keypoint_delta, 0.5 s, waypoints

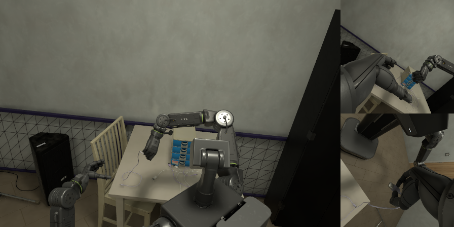R -56 747 960, -50 85 19, 7 26 -96, 5, tips 15 25 91, 16 48 91, 5 37 54, -9 35 48, -18 35 44. L -212 674 760, 85 18 50, 49 8 -87, 81, tips 13 10 103, 18 -89 104, 3 -90 105, -11 -90 102, -24 -88 86. Camera 1061, 4 46 89, 100 -8 0

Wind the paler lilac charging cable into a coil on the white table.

R586551610490470543505483568t500503499i501495497m500500501r500500500l500500500 L500500500500500501500500501t500500500i500500500m500500500
